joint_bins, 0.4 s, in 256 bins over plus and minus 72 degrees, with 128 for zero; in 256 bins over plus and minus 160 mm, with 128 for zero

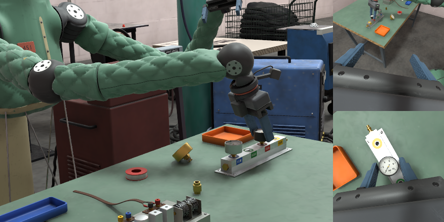R joints 78 15 -59 42 -104 82 -41, 1113 -124 914, 17 33 -93, 89 -45 0, 50. L joints 42 47 -3 112 99 -87 144, 730 346 1168, 36 -79 -49, -93 -29 -21, 110. Torso joints 595. Camera 1709 -1352 1316, -57 79 -24, 82 58 -4

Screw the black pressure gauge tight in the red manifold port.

131 123 128 113 134 135 94 76 128 128 128 128 128 128 128 255 128
